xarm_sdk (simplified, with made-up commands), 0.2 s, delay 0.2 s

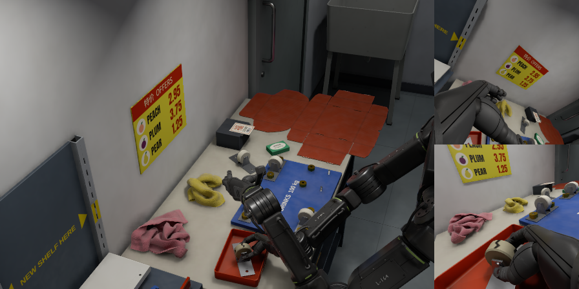R 599 93 33, 67 44 -59, 55 -83 0, 25, tips 13 19 105, 20 57 106, 5 57 105, -9 35 47, -18 35 43. L 576 126 383, 6 -97 -22, -97 -11 22, 81, tips 13 10 103, 18 -89 104, 3 -89 105, -11 -90 102, -24 -88 86. Base. Camera 162 1170 1249, 36 -75 -56, -91 -41 -4
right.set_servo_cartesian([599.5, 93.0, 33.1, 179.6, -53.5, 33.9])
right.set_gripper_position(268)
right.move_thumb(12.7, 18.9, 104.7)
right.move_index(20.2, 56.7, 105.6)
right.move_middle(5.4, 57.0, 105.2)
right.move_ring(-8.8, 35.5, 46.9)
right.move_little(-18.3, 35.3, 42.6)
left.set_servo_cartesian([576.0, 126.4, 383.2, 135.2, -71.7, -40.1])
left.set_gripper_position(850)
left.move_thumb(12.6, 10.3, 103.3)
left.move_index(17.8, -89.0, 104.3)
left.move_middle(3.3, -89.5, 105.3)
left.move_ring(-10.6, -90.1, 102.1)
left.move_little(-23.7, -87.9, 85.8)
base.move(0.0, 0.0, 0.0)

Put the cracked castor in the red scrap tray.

right.set_servo_cartesian([599.4, 93.9, 31.6, 179.8, -53.4, 33.9])
right.set_gripper_position(113)
right.move_thumb(16.5, 44.0, 96.6)
right.move_index(18.4, 43.0, 101.6)
right.move_middle(5.0, 45.6, 100.5)
right.move_ring(-9.0, 35.7, 46.8)
right.move_little(-18.0, 35.3, 42.5)
left.set_servo_cartesian([575.8, 126.2, 383.2, 135.4, -71.7, -40.2])
base.move(0.0, 0.2, 0.0)
